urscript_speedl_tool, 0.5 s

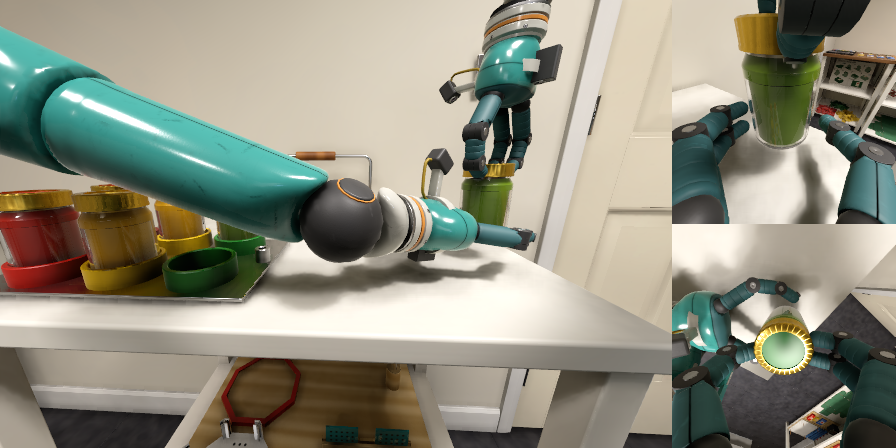R 205 11 306, -1 100 0, 80 1 60, 48, tips 0 -34 135, 12 32 134, -12 30 133. L 206 82 305, 86 15 48, 49 1 -87, 78, tips 0 48 146, 12 -47 147, -12 -47 147. Base. Camera 927, 0 25 97, 100 0 0

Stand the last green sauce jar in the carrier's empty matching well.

speedl(in_tool([0.092, -0.176, -0.124, -0.01, 0.01, -0.92]), a=5) # right
rq_move(188) # right
set_thumb([0.000, 0.000, 0.000]) # right
set_index([0.000, 0.000, 0.000]) # right
set_middle([0.000, 0.000, 0.000]) # right
speedl(in_tool([-0.004, 0.014, -0.146, 0.00, 0.00, 0.00]), a=5) # left
rq_move(97) # left
set_thumb([0.000, 0.000, 0.000]) # left
set_index([0.000, 0.000, 0.000]) # left
set_middle([0.000, 0.000, 0.000]) # left
set_base([0.000, 0.000, 0.000])
